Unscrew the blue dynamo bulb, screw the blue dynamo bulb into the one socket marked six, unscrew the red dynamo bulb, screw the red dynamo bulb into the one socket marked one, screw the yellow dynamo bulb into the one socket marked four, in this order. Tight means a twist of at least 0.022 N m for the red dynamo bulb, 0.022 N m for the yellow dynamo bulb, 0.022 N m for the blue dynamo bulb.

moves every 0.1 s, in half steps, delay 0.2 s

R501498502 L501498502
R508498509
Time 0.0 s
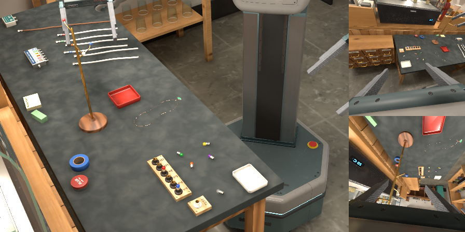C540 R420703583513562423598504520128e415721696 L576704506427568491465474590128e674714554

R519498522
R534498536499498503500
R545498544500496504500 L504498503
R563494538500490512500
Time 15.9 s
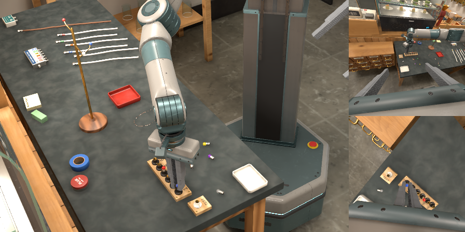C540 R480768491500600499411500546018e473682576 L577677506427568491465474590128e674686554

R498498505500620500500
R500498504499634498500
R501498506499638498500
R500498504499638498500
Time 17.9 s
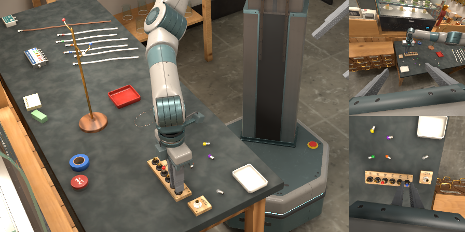C540 R480768491500600500535500406018e477688576 L577677506427568491465474590128e674686554

R500496504500640500500
R500498504500632500500
R498498505500592500500
R498498505
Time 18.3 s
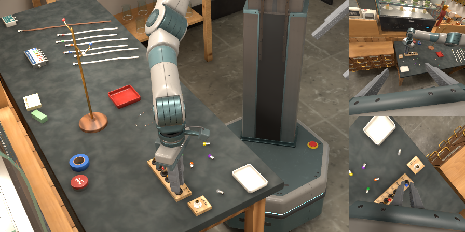C540 R480768491500600499454499411018e478689577 L577677506427568491465474590128e674686554

hold
R498496505500504500500
hold
hold
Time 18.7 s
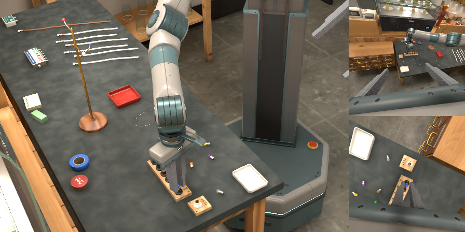C540 R480768491500600499430499429018e478690577 L577677506427568491465474590128e674686554

R498498505500500500497
hold
R500498504500498500497
hold
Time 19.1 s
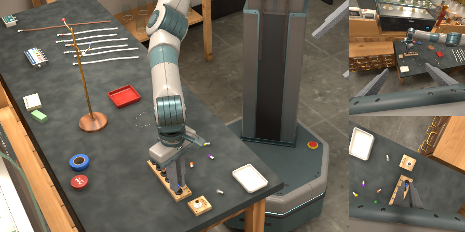C540 R480768491500600499429499430015e478690577 L577677506427568491465474590128e674686554

R499496503499500498497
hold
R499496503500492500500
R499496503498454501500
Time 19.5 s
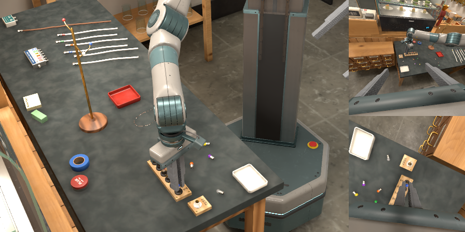C540 R480768491500600499429500429010e479689577 L577677506427568491465474590128e674686554

R499496503498410501500e508492493
R499496503498378501500
R497496504500364500500
R497496504500362500500
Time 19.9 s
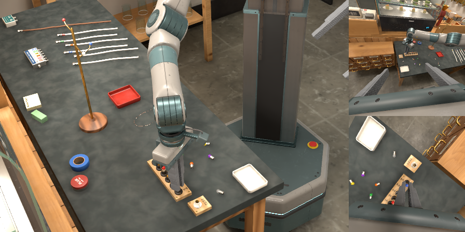C540 R480768491500600499456499410010e478689577 L577677506427568491465474590128e674686554

R497496504500362500500
R497496504498362501500
R498496505498360501500
R498496505499360503500
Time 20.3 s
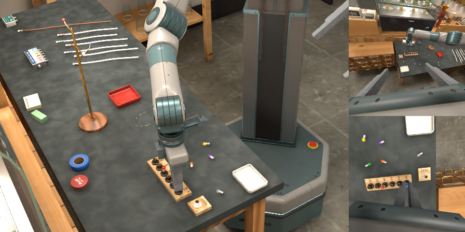C540 R480768491500600500536500407010e478687576 L577677505427568491465474590128e674686554

R498496505499362503500
R498496505499362503500
R498496505500362500500e508492493 L499496503
R497496506501362502500
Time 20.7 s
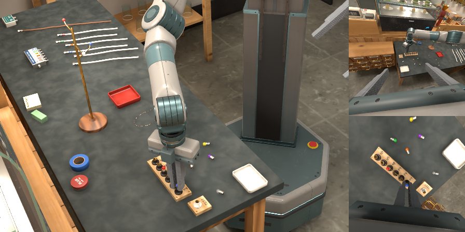C540 R480768491500600499594500465010e476686576 L577677505427568491465474590128e674686554

R497496506501362502500
R496496505501360502500
R496496505501360502500
R496496505501362502500
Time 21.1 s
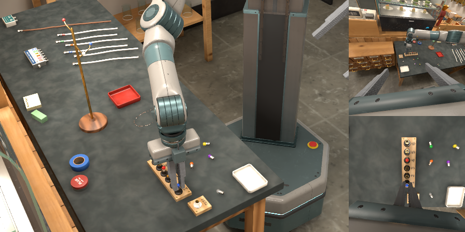C540 R481768491500600499589501546010e475686576 L577677505427568491465474590128e674686554

R496496505498362501500
R496496505498362501500
R496496505499362503500 L497498504
R496496505499362503500
